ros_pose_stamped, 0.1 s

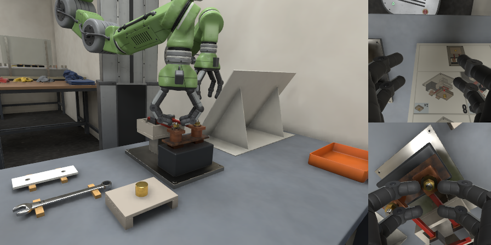R 455 -24 124, 0 0 -100, -38 -92 0, 19, tips 19 -18 130, 18 17 130, -18 17 130, -18 -17 131. L 249 190 168, 0 -1 -100, -20 98 0, 72, tips 18 44 146, 18 -44 147, -18 -44 147, -18 44 147. Base. Camera 948 -262 271, -86 45 -25, 46 89 5
right_pose: {position: {x: 0.4555, y: -0.0236, z: 0.1240}, orientation: {x: 0.981, y: -0.195, z: 0.000, w: 0.001}}
right_gripper: {position: 0.0194}
right_thumb: {thumb_x: 0.0188, thumb_y: -0.0180, thumb_z: 0.1300}
right_index: {index_x: 0.0184, index_y: 0.0174, index_z: 0.1304}
right_middle: {middle_x: -0.0184, middle_y: 0.0175, middle_z: 0.1305}
right_ring: {ring_x: -0.0184, ring_y: -0.0174, ring_z: 0.1307}
left_pose: {position: {x: 0.2494, y: 0.1903, z: 0.1677}, orientation: {x: 0.100, y: -0.995, z: 0.002, w: 0.001}}
left_gripper: {position: 0.0722}
left_thumb: {thumb_x: 0.0184, thumb_y: 0.0444, thumb_z: 0.1461}
left_index: {index_x: 0.0184, index_y: -0.0439, index_z: 0.1467}
left_middle: {middle_x: -0.0184, middle_y: -0.0439, middle_z: 0.1467}
left_ring: {ring_x: -0.0184, ring_y: 0.0439, ring_z: 0.1466}
base: {forward: 0.0000, left: 0.0000, turn_left: 0.000}

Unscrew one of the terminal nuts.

right_pose: {position: {x: 0.4610, y: -0.0167, z: 0.1236}, orientation: {x: 0.901, y: -0.434, z: -0.001, w: 0.002}}
right_gripper: {position: 0.0196}
right_thumb: {thumb_x: 0.0188, thumb_y: -0.0184, thumb_z: 0.1300}
right_index: {index_x: 0.0184, index_y: 0.0180, index_z: 0.1303}
right_middle: {middle_x: -0.0184, middle_y: 0.0176, middle_z: 0.1304}
right_ring: {ring_x: -0.0184, ring_y: -0.0176, ring_z: 0.1308}
left_pose: {position: {x: 0.2494, y: 0.1902, z: 0.1676}, orientation: {x: 0.100, y: -0.995, z: 0.003, w: 0.001}}
left_gripper: {position: 0.0725}
left_thumb: {thumb_x: 0.0184, thumb_y: 0.0438, thumb_z: 0.1466}
left_index: {index_x: 0.0184, index_y: -0.0440, index_z: 0.1464}
left_middle: {middle_x: -0.0184, middle_y: -0.0440, middle_z: 0.1464}
left_ring: {ring_x: -0.0184, ring_y: 0.0440, ring_z: 0.1464}
base: {forward: 0.0001, left: 0.0000, turn_left: 0.000}
